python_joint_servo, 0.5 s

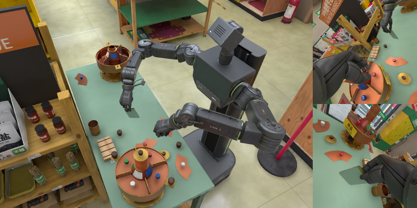R joints 70 63 -68 111 83 -60 0, 511 -200 172, 0 -1 -100, 69 72 -1, 0, tips 13 37 104, 19 46 105, 5 46 105, -9 36 47, -19 35 42. L joints 121 49 -107 108 104 -55 12, 511 123 312, 0 -1 -100, -69 72 0, 10, tips 12 -28 104, 20 -51 105, 6 -51 105, -9 -34 56, -19 -34 49. Torso joints 666. Base. Camera 883 608 1170, -38 -56 -74, -83 56 1
right.servo_j([1.222, 1.096, -1.193, 1.940, 1.442, -1.043, -0.002])
right.gripper.move(0.000)
right.move_thumb(0.013, 0.037, 0.104)
right.move_index(0.019, 0.046, 0.105)
right.move_middle(0.005, 0.046, 0.105)
right.move_ring(-0.009, 0.036, 0.047)
right.move_little(-0.019, 0.035, 0.042)
left.servo_j([2.115, 0.860, -1.859, 1.887, 1.810, -0.954, 0.216])
left.gripper.move(0.010)
left.move_thumb(0.012, -0.028, 0.104)
left.move_index(0.020, -0.051, 0.105)
left.move_middle(0.006, -0.051, 0.105)
left.move_ring(-0.009, -0.034, 0.056)
left.move_little(-0.019, -0.034, 0.049)
torso.move(0.666)
base.move(0.000, 0.000, 0.000)

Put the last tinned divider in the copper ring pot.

right.servo_j([1.232, 1.081, -1.196, 1.951, 1.424, -1.057, 0.027])
right.move_thumb(0.019, 0.076, 0.075)
right.move_index(0.015, 0.023, 0.092)
right.move_middle(0.004, 0.026, 0.091)
right.move_ring(-0.009, 0.036, 0.046)
right.move_little(-0.018, 0.035, 0.042)
left.servo_j([2.114, 0.888, -1.859, 1.896, 1.815, -0.955, 0.197])
left.move_thumb(0.012, -0.027, 0.104)
left.move_middle(0.005, -0.051, 0.105)
left.move_ring(-0.009, -0.034, 0.055)
left.move_little(-0.018, -0.034, 0.049)
base.move(0.005, -0.069, -0.143)
